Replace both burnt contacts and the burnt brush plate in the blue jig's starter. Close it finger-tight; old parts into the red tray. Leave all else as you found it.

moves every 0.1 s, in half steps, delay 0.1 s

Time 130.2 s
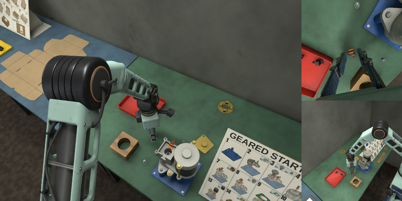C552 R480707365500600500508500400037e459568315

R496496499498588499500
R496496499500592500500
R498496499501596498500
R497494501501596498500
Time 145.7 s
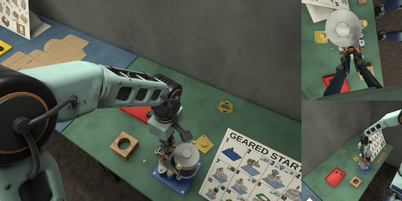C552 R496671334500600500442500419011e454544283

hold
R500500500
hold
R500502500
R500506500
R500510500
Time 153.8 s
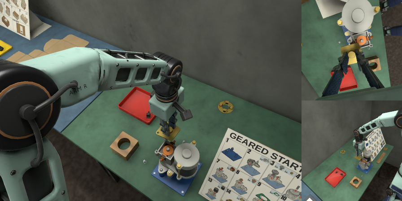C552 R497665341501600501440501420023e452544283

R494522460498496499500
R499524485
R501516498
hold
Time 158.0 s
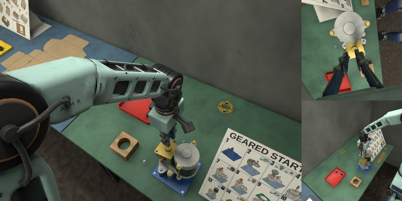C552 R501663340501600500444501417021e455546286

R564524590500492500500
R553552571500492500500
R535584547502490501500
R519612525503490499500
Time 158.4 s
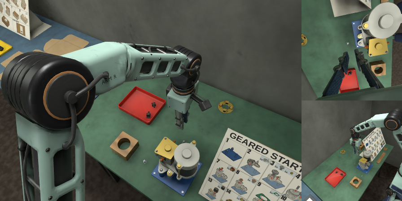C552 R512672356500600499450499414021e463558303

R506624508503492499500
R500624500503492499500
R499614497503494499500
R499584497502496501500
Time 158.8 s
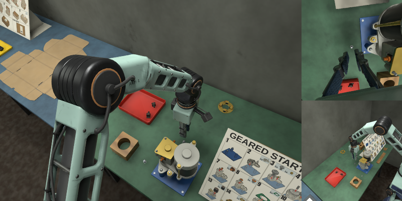C552 R514694359500600499455499411021e468567311

R499552497
R500522500
hold
hold
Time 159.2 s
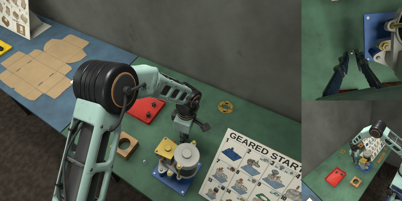C552 R514707358500600500457500410021e471574316

hold
R500510500
R500520500501502498500
R501524498
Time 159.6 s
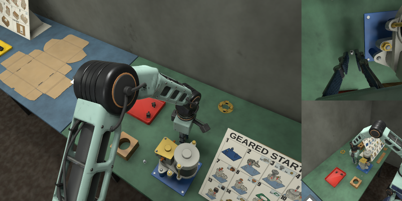C552 R514709358500600500456500410021e472575317

R501520498
R500512500
hold
R500500500
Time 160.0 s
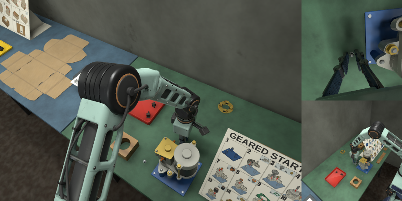C552 R514712358500600500456500410021e472577318

hold
R500500500500500500485
R500500500
hold
hold
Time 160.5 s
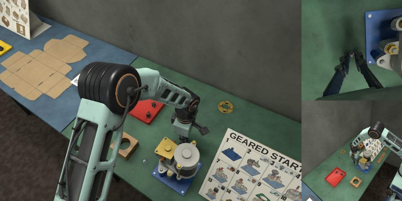C552 R514712358500600500456500410010e472577318

hold
hold
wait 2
R500488500
R500476500500494500500
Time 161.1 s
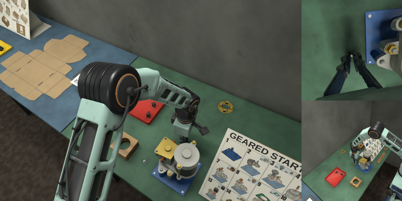C552 R514711358500600500456500410009e472576317

R498470499500474500500
R497470497499452502500
R497462497499430502500
R495454496499414502500
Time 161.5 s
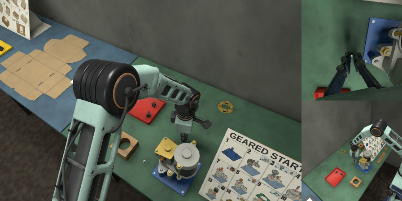C552 R513704358500600500489500401009e473571313

R493452496500408500500
R495452496500406500500
R495450496499404502500
R495450496499404502500
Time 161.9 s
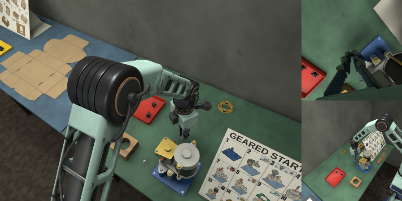C552 R512693357500600500556500417009e476563304

R495450496499402502500
R493450496499404502500
R495450496499404502500
R495452496500404500500
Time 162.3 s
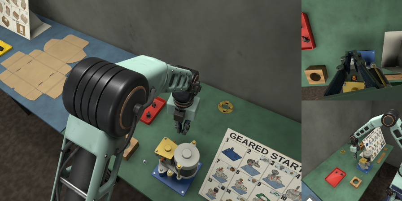C552 R511682356500600500597500477009e479557295

R494452498500404500500
R493452496499404502500
R493452496499404502500
R492456493499404502500
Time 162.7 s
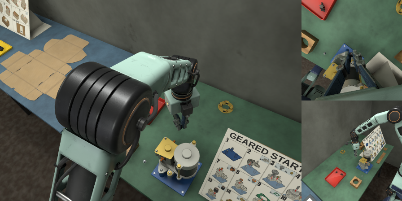C552 R509672355500600500588500547009e480553288

R485466489500404500500
R476476484500404500500
R469484478499402502500
R464492474499402502500
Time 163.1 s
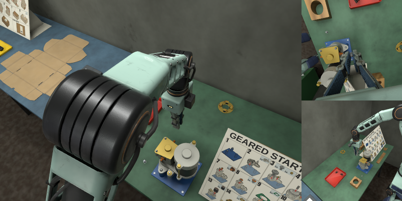C552 R505666352501600500534500594009e480550281

R461498471499404502500
R461500471499408502500
R466500474499418502500
R473502481499434502500
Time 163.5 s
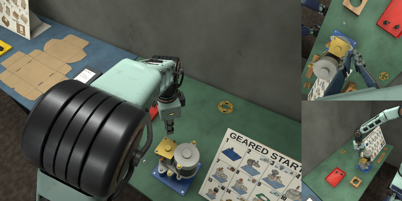C552 R497665346500600500474500597009e479547276

R483510488499458502500
R491518495500480500500
R498514499500494500500
R500504500500498500500
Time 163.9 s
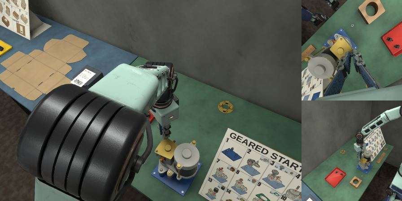C552 R494668344500600500449500586009e480547274

hold
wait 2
R500502500
R500506500
R502510501
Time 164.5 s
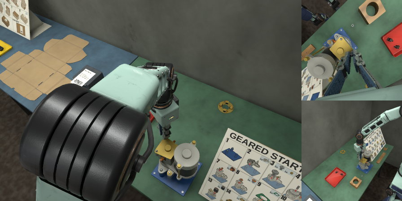C552 R494668344500600500449500586009e480547274

R502510501
R502510501
R502512501
R500512500
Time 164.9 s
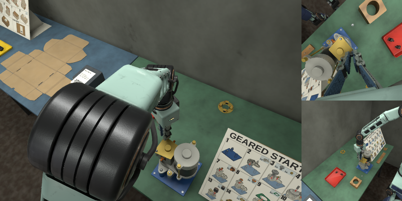C552 R495671344500600500449500586009e481548276

R500510500
R500510500
R500510500
R500510500
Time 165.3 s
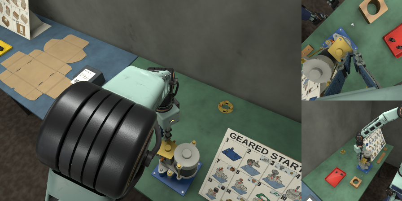C552 R495673344500600500449500586009e482549276

R500506500
hold
R500504500
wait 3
R500504500500506500500
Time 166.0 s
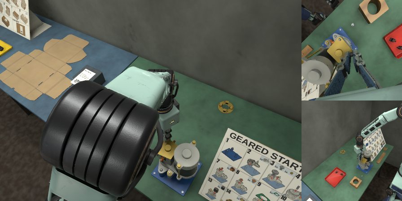C552 R495674344500600500449500586009e482549277

R500504500500538500500
R500504500500574500500
R500504500500600500500
R500504500500612500500
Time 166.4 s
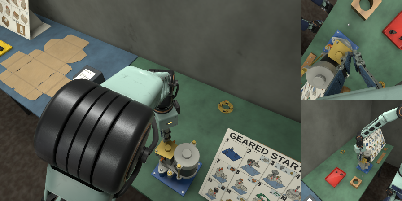C552 R495674344500600500484500599009e479548278

R500504500498618499500
R500506500498620499500
R501506498498622499500
R501506498498622499500
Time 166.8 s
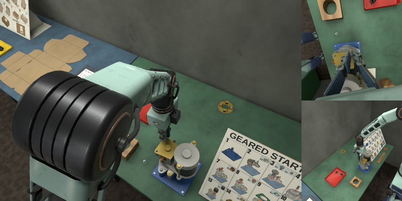C552 R495674344500600501565500576009e474547281

R501506498498622499500
R501506498498620499500
R501506498498620499500
R501506498498622499500
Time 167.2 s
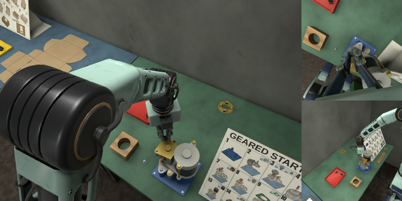C552 R495674344500600501600500496009e469547283

R501506498498622499500
R501506498498620499500
R501506498498618499500
R501506498498620499500
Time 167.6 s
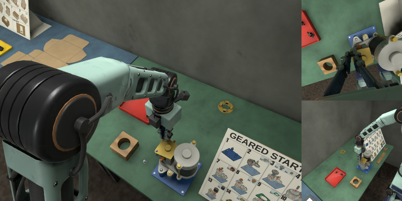C552 R495674344500600501567501426009e465547285

R501506498499622497500
R498506499499620497500
R500506500498620499500
R500506500500622500500
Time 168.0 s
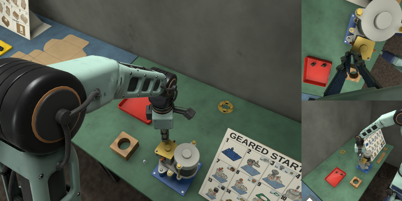C552 R495674344500600500485500401009e460547287

R500506500500622500500
R500506500498618499500
R500506500498608499500
R500506500499590497500
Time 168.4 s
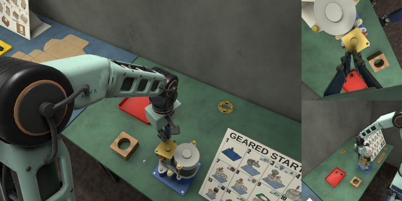C552 R495674344500600500409500458009e454548291

R500506500501556498500
R500506500500520500500
hold
hold
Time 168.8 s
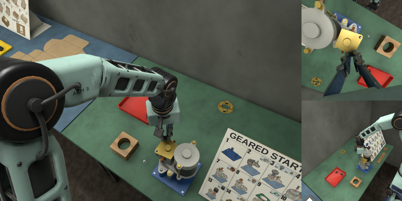C552 R495674344500600501400500491009e452548291

R500500500
hold
hold
hold
R500500500500500500510
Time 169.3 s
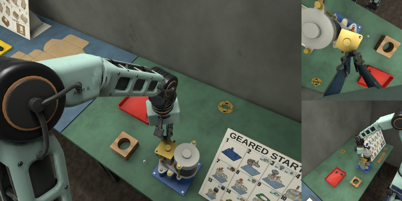C552 R495674344500600500400500491009e452548291

R500500500500500500507
hold
hold
R500500500500484500500
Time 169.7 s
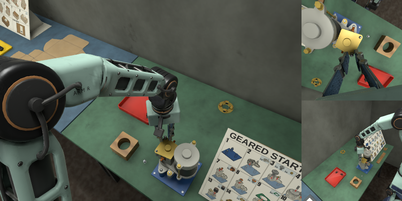C552 R495674344500600500400500491020e452548291

R500500500500446500500
R500500500500412500500
R500502500500392500500
R500502500499384502500
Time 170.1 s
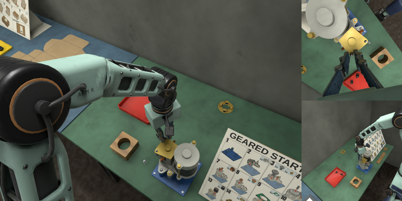C552 R495674344500600500422500437017e456547289

R500500500499382502500
R502498501502382501500
R500500500502380501500
R500500500499380502500
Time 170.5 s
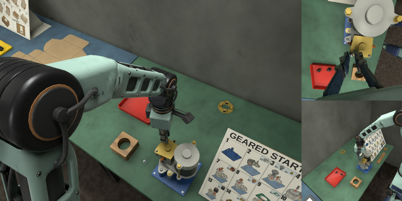C552 R495674344500600501499501400017e461547287

R500500500499380502500
R500500500501382503500
R500500500502382501500
R500500500500382500500
